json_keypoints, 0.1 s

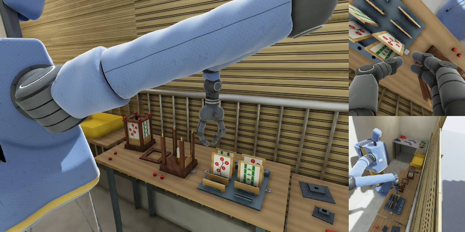R 650 -278 191, 0 2 -100, -74 67 2, 16, tips 0 -20 176, 15 19 178, -15 19 178. Base. Camera -55 -762 595, 67 68 -31, 70 -71 -4
{"arm": {"points": [650.5, -280.6, 311.5, 663.4, -290.0, 191.2, 636.6, -265.8, 191.8], "thumb": [0.0, -19.7, 176.2], "index": [15.2, 19.0, 178.4], "middle": [-15.2, 18.6, 178.4]}, "base": [0.0, 0.0, 0.000]}

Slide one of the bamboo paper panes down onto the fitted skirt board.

{"arm": {"points": [655.7, -309.5, 305.8, 671.3, -317.5, 185.7, 640.7, -297.6, 186.0], "thumb": [0.0, -19.6, 176.2], "index": [15.2, 19.1, 178.4], "middle": [-15.2, 18.7, 178.4]}, "base": [0.0, -0.1, 0.000]}
